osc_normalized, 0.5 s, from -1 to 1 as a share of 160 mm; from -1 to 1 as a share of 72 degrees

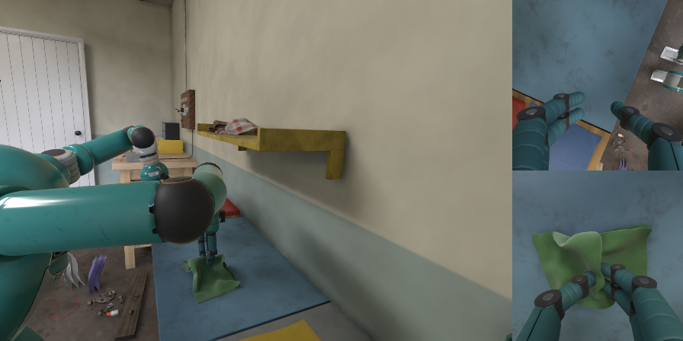R 495 -98 54, 1 -1 -100, -3 100 -1, 0, tips 0 -9 147, 12 7 148, -12 7 148. L 403 164 140, 25 -1 -97, -94 -24 -24, 32, tips 0 25 145, 12 -24 147, -12 -24 147. Base. Camera 335 -725 427, 42 89 -18, 91 -42 4

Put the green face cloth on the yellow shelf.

[-0.021, -0.001, 0.074, 0.001, -0.037, -0.034, 1.00, 0.000, 0.025, -0.019, 0.000, -0.023, -0.012, 0.000, -0.020, -0.014, 0.000, 0.000, 0.000, 0.000, 0.000, 0.000, 0.48, 0.000, 0.000, 0.000, 0.000, 0.000, 0.000, 0.000, 0.000, 0.000, 0.000, 0.000, 0.000]
